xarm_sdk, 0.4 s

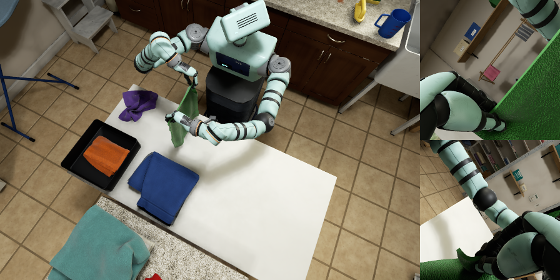R 433 -66 1174, 19 21 -96, -7 98 20, 0, tips 13 33 105, 18 42 105, 3 40 104. L 613 -69 1169, 9 -69 -72, 0 72 -69, 0, tips 13 -34 106, 18 -45 106, 4 -43 106. Base. Camera 926 254 2014, -34 -16 -93, -45 89 1
right.set_servo_cartesian([433.0, -66.4, 1174.0, 168.3, 11.6, -178.3])
right.set_gripper_position(0)
right.move_thumb(12.6, 32.7, 105.1)
right.move_index(18.3, 41.8, 105.4)
right.move_middle(3.2, 39.5, 103.8)
left.set_servo_cartesian([612.7, -68.9, 1169.3, -136.1, 3.6, -176.6])
left.set_gripper_position(0)
left.move_thumb(13.2, -33.9, 106.0)
left.move_index(18.5, -45.1, 106.4)
left.move_middle(3.9, -43.3, 105.8)
base.move(0.0, 0.0, 0.0)

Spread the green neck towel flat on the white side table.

right.set_servo_cartesian([433.3, -40.1, 1126.3, 173.8, 10.2, -174.5])
right.move_thumb(18.9, 72.5, 79.6)
right.move_index(14.2, 15.6, 89.0)
right.move_middle(4.7, 29.2, 97.6)
left.set_servo_cartesian([613.7, -41.8, 1123.8, -137.9, 3.7, -176.6])
left.set_gripper_position(3)
left.move_thumb(19.2, -78.7, 78.7)
left.move_index(13.9, -14.9, 89.0)
left.move_middle(4.3, -29.6, 97.3)
base.move(0.0, -0.1, 0.0)
